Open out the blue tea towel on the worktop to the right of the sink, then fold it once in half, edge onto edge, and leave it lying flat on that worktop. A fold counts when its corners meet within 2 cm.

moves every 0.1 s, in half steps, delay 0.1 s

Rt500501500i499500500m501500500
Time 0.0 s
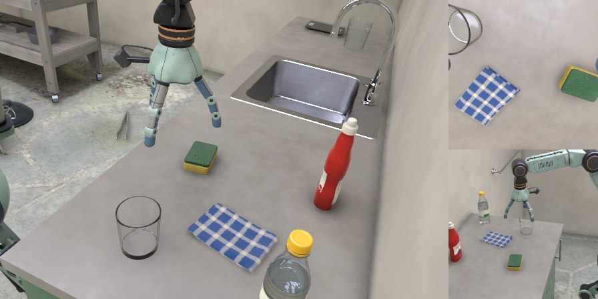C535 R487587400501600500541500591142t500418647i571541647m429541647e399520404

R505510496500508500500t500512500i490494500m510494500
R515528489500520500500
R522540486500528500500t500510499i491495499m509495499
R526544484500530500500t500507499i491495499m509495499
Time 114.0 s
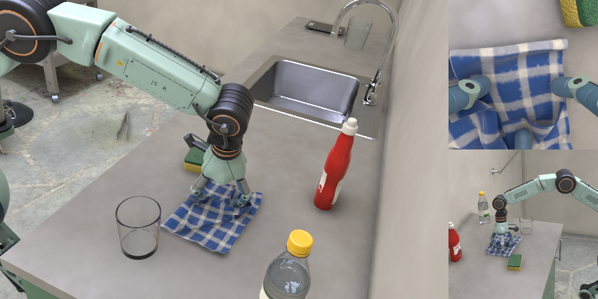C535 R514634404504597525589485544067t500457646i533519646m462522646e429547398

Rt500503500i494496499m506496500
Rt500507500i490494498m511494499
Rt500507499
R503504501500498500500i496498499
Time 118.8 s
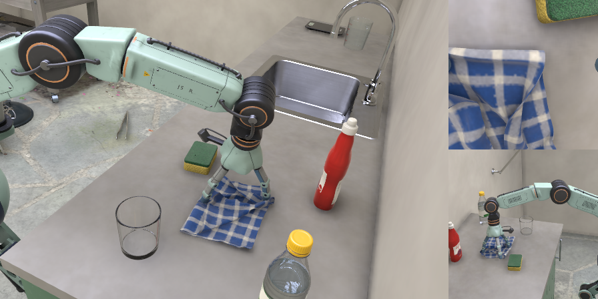C535 R521633412498597525579486559142t500418647i570540647m429541647e437559402

R488502497507500501500m499501499
R478500494512502502500t500499499
R473498494516502502500
R473498494516500502500
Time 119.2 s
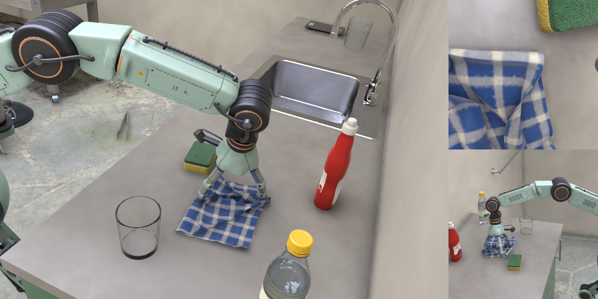C535 R518633412498595531580483558142t500418646i570540647m429541646e435557401

R473500494512500502500m501500500
R474502496510500502500t500500501
R472502497
R475502498m500499500
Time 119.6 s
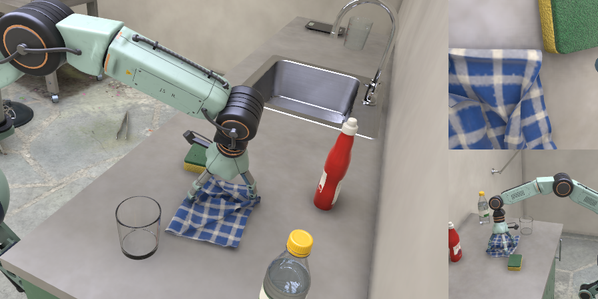C535 R513632411496592538580480557142t500418646i570540647m430542646e432552398

R485504500
hold
hold
hold
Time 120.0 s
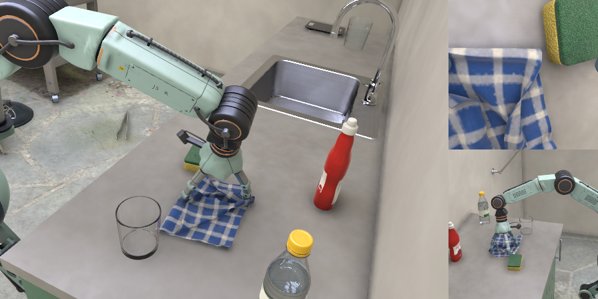C535 R510632411496592538580480557142t500418647i570540647m430541646e430549398

R499482498t500506500i494497500m507495501
R499458498500502500500t500511500i490494500m511493501
R502440488487512501500t500511500i490494500m511494500
R501436478474524505500t500509499i491495499m509495499
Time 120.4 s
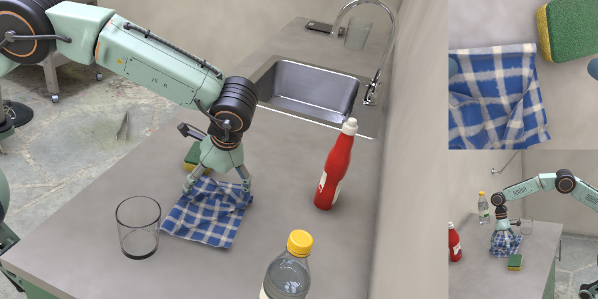C535 R510626410496593537581481556128t500427647i562536647m438535647e429547398

R503448471465532504500t500506499i491495499m509495499
R505460465460534504500t500505500i490494500m510494500
R504468468461534501500t500506500i489494500m511494500
R503474472467530499500t500508500i489494500m511494500
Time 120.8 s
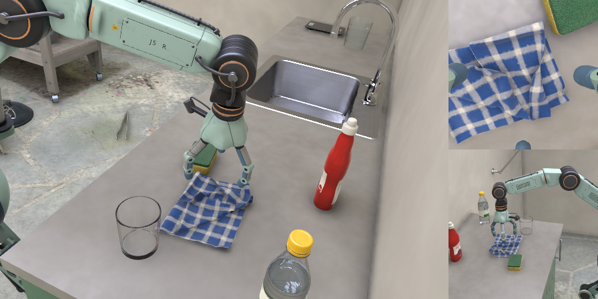C535 R511615403499599512593496538105t500435647i551529646m450529646e425542401

R502484484480518500500t500509500i490494500m511494500
R502496495t500509500i490494500m511494500
Rt500509500i490494500m510494500
Rt500509500i490494500m510494500
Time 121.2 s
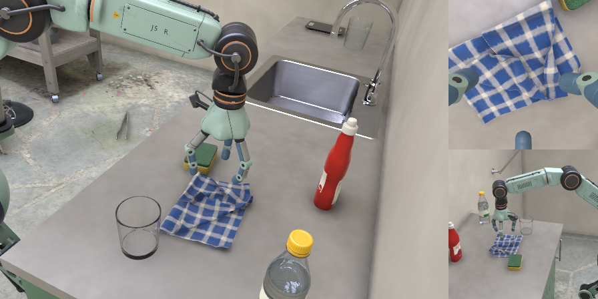C535 R511612399500600500596500527078t500446647i539522647m463522647e425541403

Rt500509500i490494500m510494500
Rt500512500i490494500m510494500
Rt500512500i490494500m510494500
Rt500512500i490494500m510494500
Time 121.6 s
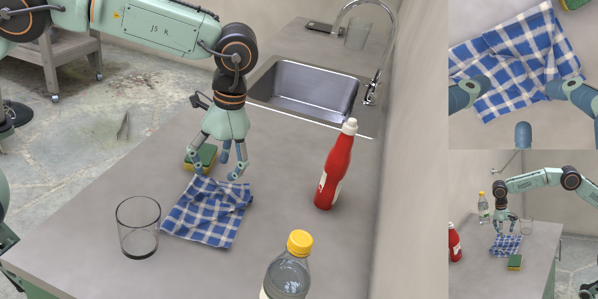C535 R511612399500600500596500527052t500459647i527515647m474515647e425541403

Rt500512500i491495500m504497500
Rt500512500i495497500m505497500
Rt500512500i497498500
Rt500502499i495497498m506497498
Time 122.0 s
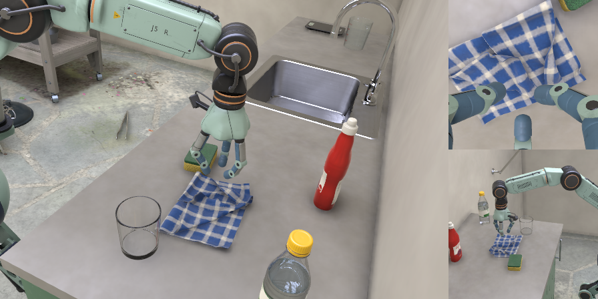C535 R511613399500600500596500527029t500474647i518510647m482510647e425541403

Rt500501500i501501500m499501500
R496504500500518500500t500495500i507504500m493504500
R488510498500546500500
R484514498499562498500
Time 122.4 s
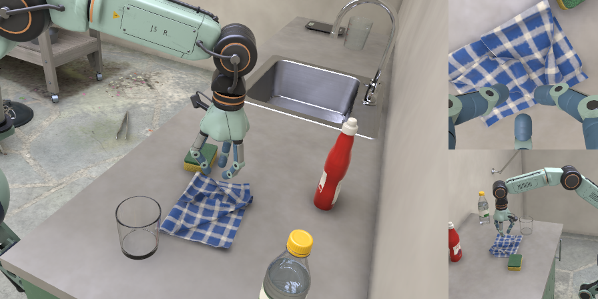C535 R511613399500600500599500517031t500475647i520511646m480511646e424540403

R482516499500568500500
R482516499500570500500
R484516498498568501500
R482516499498568501500
